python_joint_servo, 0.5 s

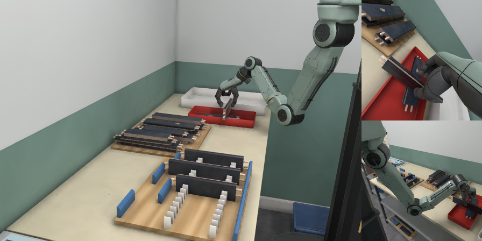R joints 52 17 111 19 -95 -41, 477 -388 922, -2 -17 -98, 99 -12 0, 42, tips 19 26 149, 30 87 150, 8 87 150, -13 48 80. Torso joints 631. Base. Camera 416 1432 1443, 16 -93 -33, -98 -18 2
arm.servo_j([0.904, 0.303, 1.941, 0.335, -1.650, -0.712])
arm.gripper.move(0.042)
arm.move_thumb(0.019, 0.026, 0.149)
arm.move_index(0.030, 0.087, 0.150)
arm.move_middle(0.008, 0.087, 0.150)
arm.move_ring(-0.013, 0.048, 0.080)
torso.move(0.631)
base.move(0.000, 0.000, 0.000)

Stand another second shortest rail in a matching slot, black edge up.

arm.servo_j([0.916, 0.291, 1.958, 0.342, -1.658, -0.720])
arm.gripper.move(0.015)
arm.move_thumb(0.019, 0.040, 0.149)
arm.move_index(0.031, 0.072, 0.150)
arm.move_middle(0.008, 0.071, 0.150)
